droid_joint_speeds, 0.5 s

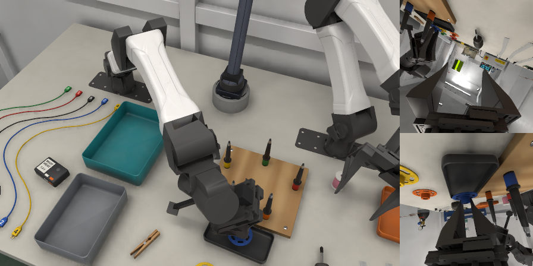R joints 47 49 58 45 54 -48, 385 154 44, -17 67 -72, -97 -24 0, 17. L joints -46 -41 151 32 31 -32, 282 341 111, 84 -35 -41, 28 93 -24, 75. Camera 750 208 746, -61 -24 -75, -37 93 0

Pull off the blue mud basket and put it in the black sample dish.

[-0.01, 0.00, 0.21, -0.22, -0.03, 0.04, 0.91, 0.00, 0.00, 0.00, 0.00, 0.00, 0.00, 0.00]
